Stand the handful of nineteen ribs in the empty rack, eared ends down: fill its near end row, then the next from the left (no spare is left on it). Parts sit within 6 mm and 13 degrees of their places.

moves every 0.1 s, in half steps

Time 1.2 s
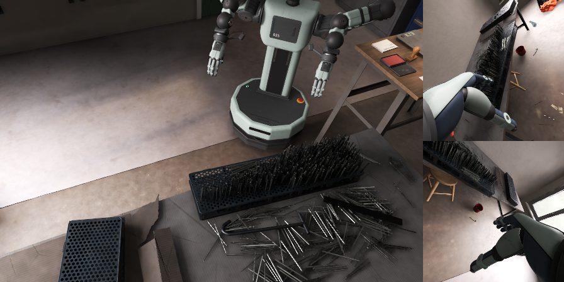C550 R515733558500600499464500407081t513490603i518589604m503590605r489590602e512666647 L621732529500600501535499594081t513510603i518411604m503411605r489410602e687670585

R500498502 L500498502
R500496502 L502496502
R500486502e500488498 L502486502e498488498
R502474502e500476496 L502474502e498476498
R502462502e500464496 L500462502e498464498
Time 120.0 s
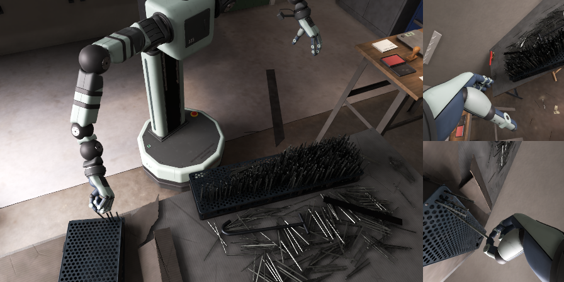C550 R417741379463558427590502456000t515531591i516543592m506537556r492535549e416657465 L598689537499600500426499568081t513510603i518411604m503411605r489410602e571627619

R503492492499500512500
R498494496499500512500
R498496500499498512500
R498496502499498512500
R498498504499500512500
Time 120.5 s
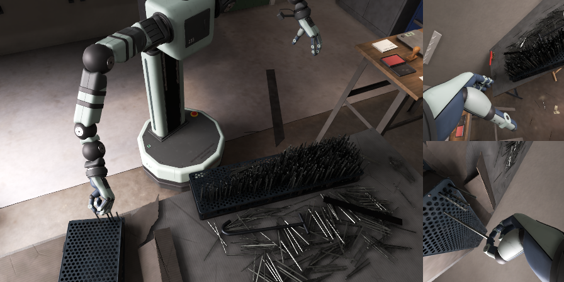C550 R416741378457553426589511457000t515531591i516544592m506537556r492535549e419656464 L598689537499600500426499568081t513510603i518411604m503411605r489410602e571627619

R498498504499500512500e506496499
R496498504499498512500
R496498504499498512500
R495498506499500512500
R497498506499500512500
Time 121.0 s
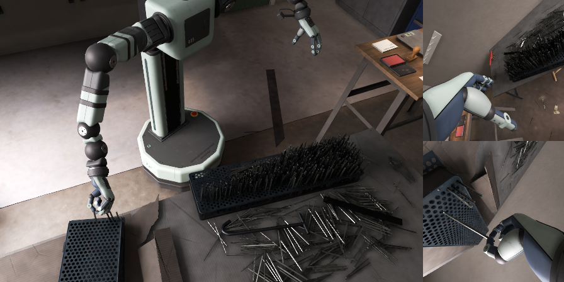C550 R415741378452547426588521457000t515531591i516544592m506537556r492535549e421655464 L598689537499600500426499568081t513510603i518411604m503411605r489410602e571627619

R497498506499500512500
R498498504499498510500
R496498504499500508500
R496498502499500506500
R500498502
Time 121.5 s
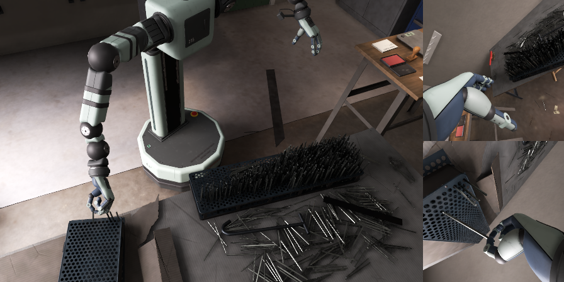C550 R415741378450543425586527457000t515531591i516544592m506537556r492535549e424654463 L598689537499600500426499568081t513510603i518411604m503411605r489410602e571627619

hold
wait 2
R500498504500500498500
R500498504500500496500
R499498506501500494500
R501498506501500492500
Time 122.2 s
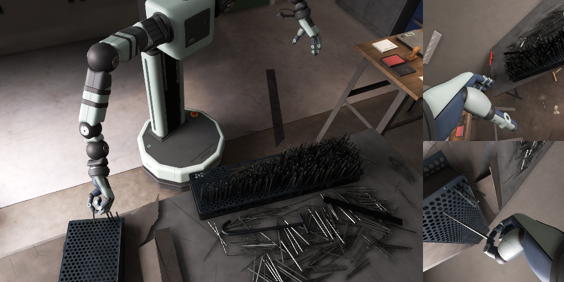C550 R415741379451545425587525458000t515531591i516544592m506537556r492535549e423654464 L598689537499600500426499568081t513510603i518411604m503411605r489410602e571627619

R501500506501500492500
R502500504501500494500
R500498504499500494500
R500498504499502494500
R500498504501502494500
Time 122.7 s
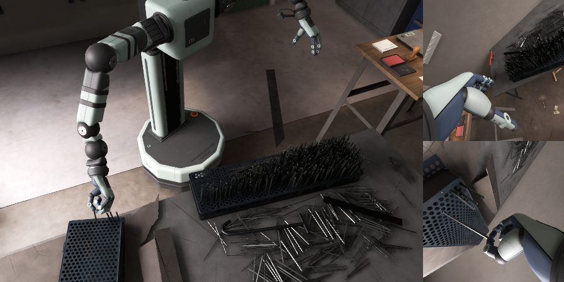C550 R415742380453548426588519457000t515531591i516544592m506537556r492535549e421655464 L598689537499600500426499568081t513510603i518411604m503411605r489410602e571627619

R502498504501500494500
R502498504501500494500
R502500504501500494500
R500500504501500492500
R499500506499500492500
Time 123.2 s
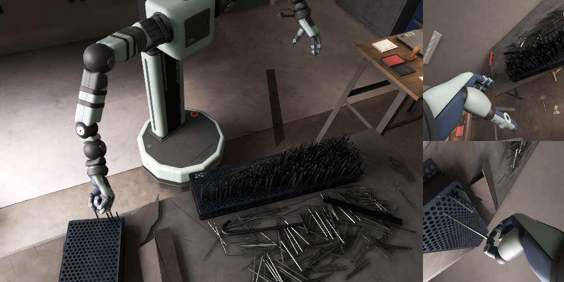C550 R415742380456552426589514457000t515531591i516544592m506537556r492535549e420655464 L598689537499600500426499568081t513510603i518411604m503411605r489410602e571627619

R499498506499500494500
R502498504501500494500
R502498504501500494500
R502498504501500494500
R499498506501502494500
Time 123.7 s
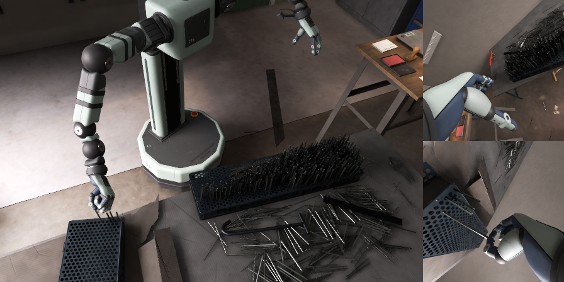C550 R416742381459554427590510457000t515531591i516544592m506537556r492535549e418656465 L598689537499600500426499568081t513510603i518411604m503411605r489410602e571627619

R500498504501502494500
R502500504499500494500
R502500504499500494500
R499500506501500492500
R501498506501500492500
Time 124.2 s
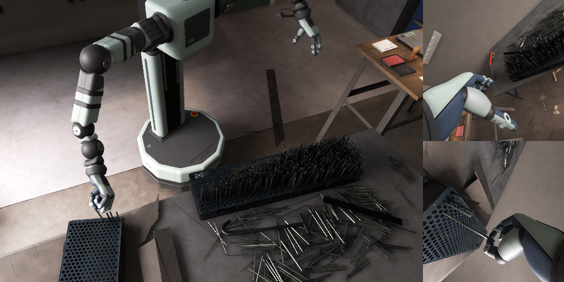C550 R416743381462557427590504456000t515531591i516544592m506537556r492535549e417657465 L598689537499600500426499568081t513510603i518411604m503411605r489410602e571627619

R502498504501500494500
R500498504500500496500
R500498504
hold
hold
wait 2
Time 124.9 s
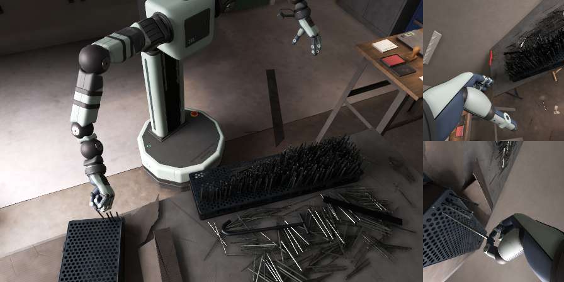C550 R416743382463558427590502456000t515531591i516544592m506537556r492535549e416657465 L598689537499600500426499568081t513510603i518411604m503411605r489410602e571627619

R500500504502500498500
R500504504
R500508504
R500510504502500500500
R500508502
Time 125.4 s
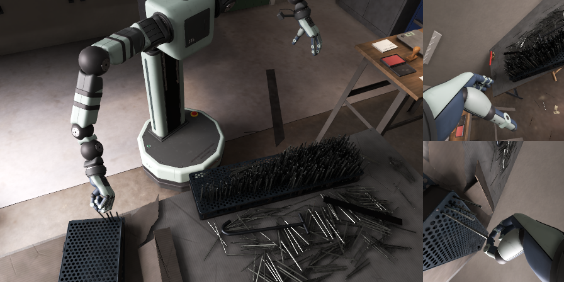C550 R416745382464559428590502456000t515531591i516544592m506537556r492535549e415659465 L598689537499600500426499568081t513510603i518411604m503411605r489410602e571627619

R500506502
hold
hold
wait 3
R500498504498500500500
R501498506
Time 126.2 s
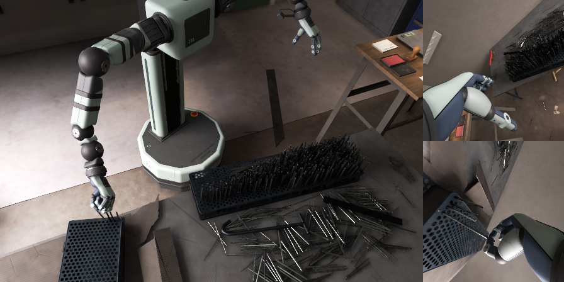C550 R416746382464559428590502456000t515531591i516544592m506537556r492535549e415660465 L598689537499600500426499568081t513510603i518411604m503411605r489410602e571627619

R501500506498500502500
R502498504496500502500
hold
R501498506
R501498506498500500500
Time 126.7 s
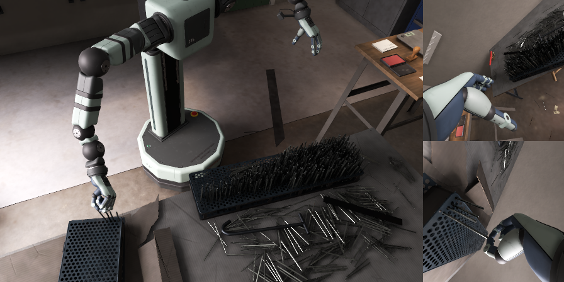C550 R417747383463558427590502456000t515531591i516544592m506537556r492535549e415660465 L598689537499600500426499568081t513510603i518411604m503411605r489410602e571627619

R501496506
R499500506498502502500e494504501
R499502506
R499508506498500500500
R502510504
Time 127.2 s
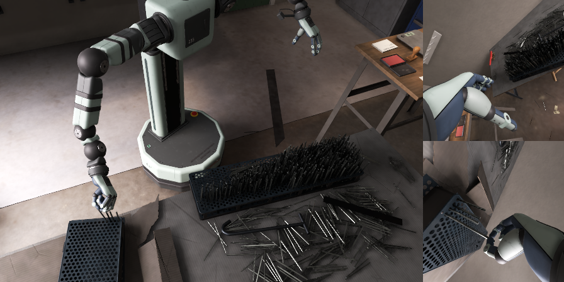C550 R417748384463556426590502456000t515531591i516544592m506537556r492535549e414661466 L598689537499600500426499568081t513510603i518411604m503411605r489410602e571627619

R500510504
R500508502
R500504502
R502502504
hold
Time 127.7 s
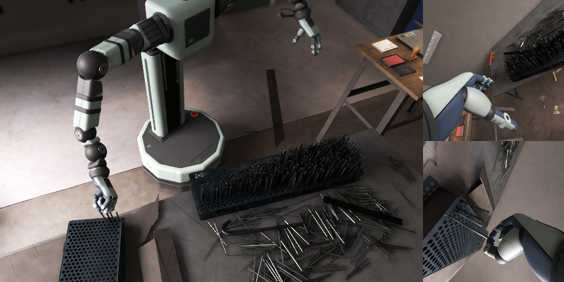C550 R417750384463556426590501456000t515531591i516544592m506537556r492535549e413663465 L598689537499600500426499568081t513510603i518411604m503411605r489410602e571627619

hold
hold
R500502504496500502500
R499506508492500501500
R501510512492500501500
R501510512492500501500
